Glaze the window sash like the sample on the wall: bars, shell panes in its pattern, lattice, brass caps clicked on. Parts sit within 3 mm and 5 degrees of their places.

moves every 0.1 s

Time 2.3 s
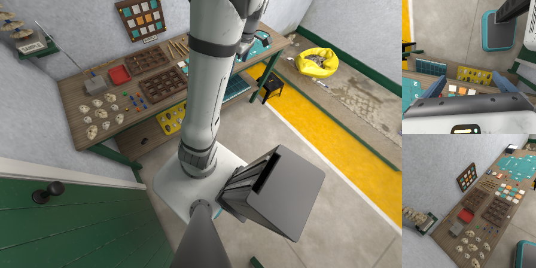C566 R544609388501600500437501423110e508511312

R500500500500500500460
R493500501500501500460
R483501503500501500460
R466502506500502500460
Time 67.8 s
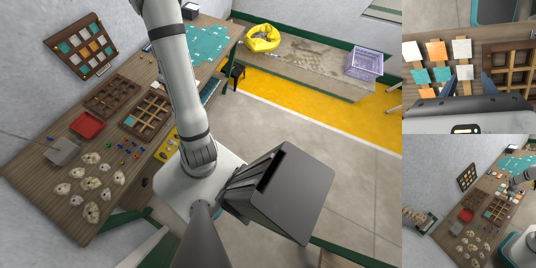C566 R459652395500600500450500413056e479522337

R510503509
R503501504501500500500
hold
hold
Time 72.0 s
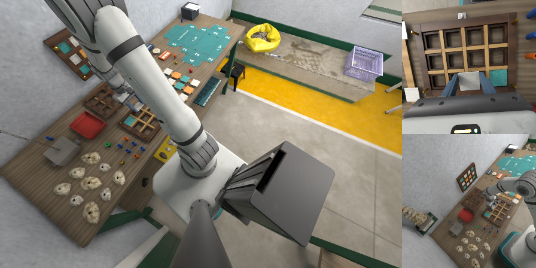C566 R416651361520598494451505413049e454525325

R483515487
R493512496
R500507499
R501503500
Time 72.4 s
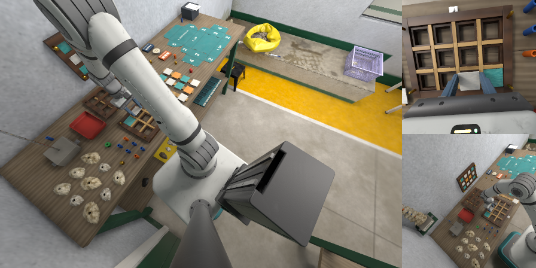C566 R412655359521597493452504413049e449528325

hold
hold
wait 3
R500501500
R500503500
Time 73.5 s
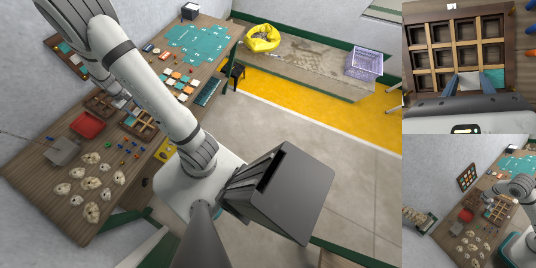C566 R412658359522597493452504413049e447530326

R498502500
R499501500500500500510
R499500500500500500507
hold
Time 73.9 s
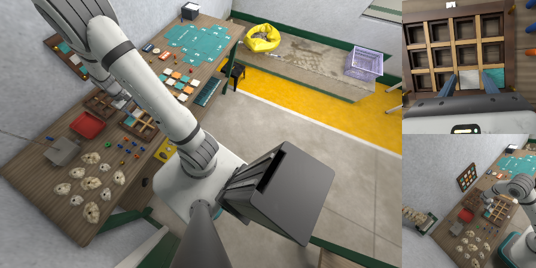C566 R411658359522597493452504413057e446530327

R500500500
hold
hold
R501492502
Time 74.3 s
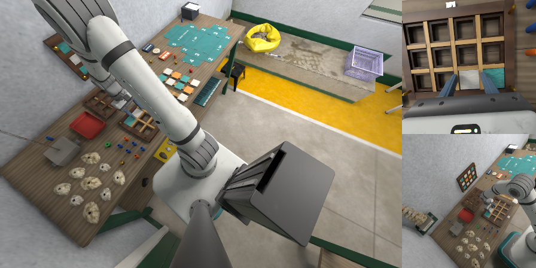C566 R412658359522597493452504413056e446531327

R502485506
R507479521501501503500
R513480537501501505500
R519484554502500507500
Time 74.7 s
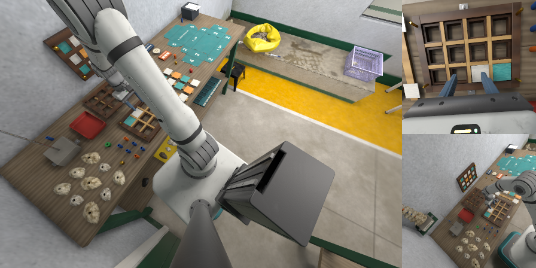C566 R414651367519598493451504413056e452528328

R522490562503500507500
R523497567503500508500
R523502567503501508500
R523506567503500508500
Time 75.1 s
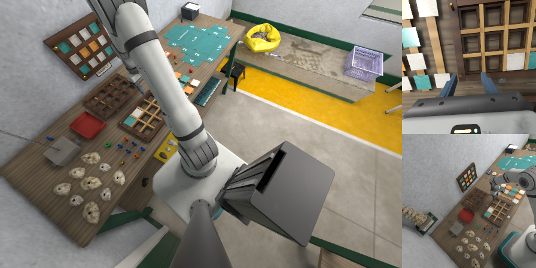C566 R423649392508600496450501413056e460529338

R522507562503500507500
R517507549503500505500
R511506532502500504500
R505503515502500502500
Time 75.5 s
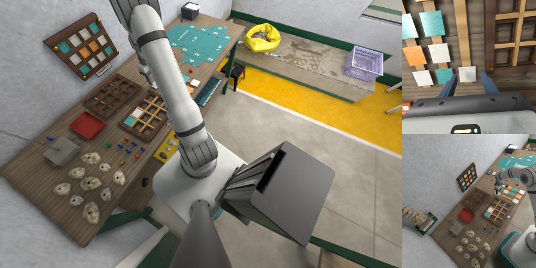C566 R431652413500600499450499413056e465535349

hold
hold
hold
hold
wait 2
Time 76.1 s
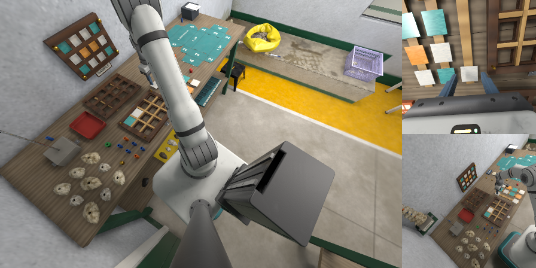C566 R431652413500600501450500413056e465535349

R500506500500501500500
R500513500
R500521499500502500500
R500523499500502500500
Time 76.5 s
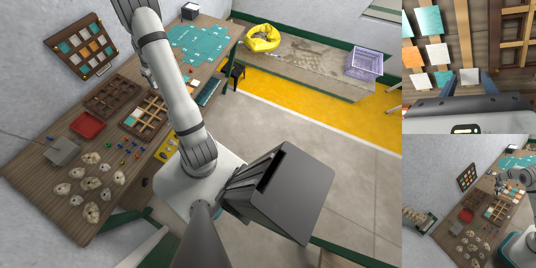C566 R431658413500600501449500414056e464537351

R500518499
R500511500
R500504500
hold
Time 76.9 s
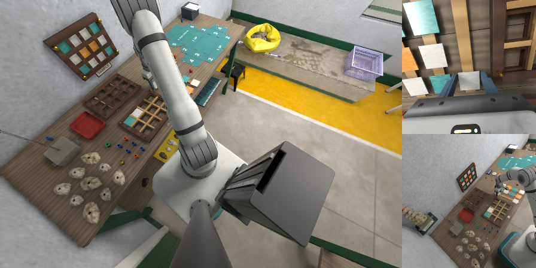C566 R431662413500600501448500415056e463540353

hold
R500500500500500500488
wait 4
R501500500500500500493
R501500500500500500504
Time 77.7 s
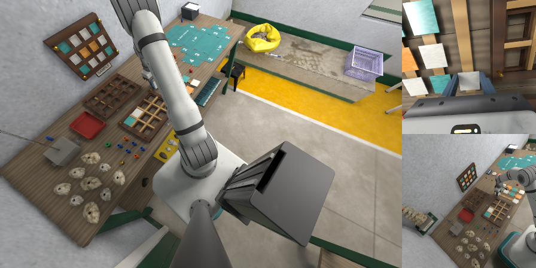C566 R431662413500600501448500415049e463540353

hold
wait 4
R500491500
R499481498
R497470490499500499500
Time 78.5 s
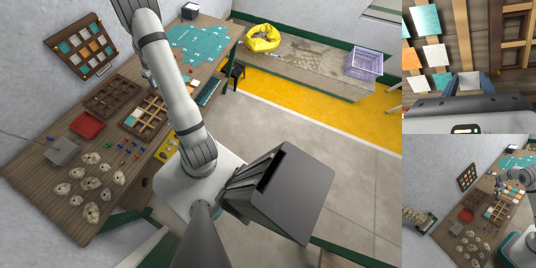C566 R431657413500600501448500415049e464538352

R494467478499499497500
R489473459498499493500
R486484443497499491500
R483495433496499490500
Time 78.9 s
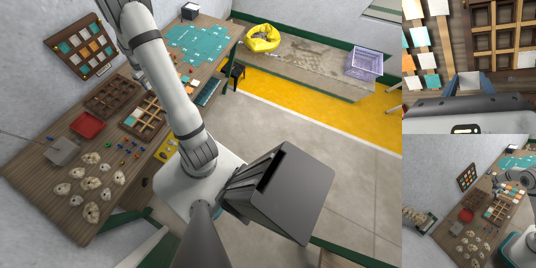C566 R426648395509600498449503414049e462530341

R483502433495498490500
R486509441496498491500
R489514455497499492500
R494515474
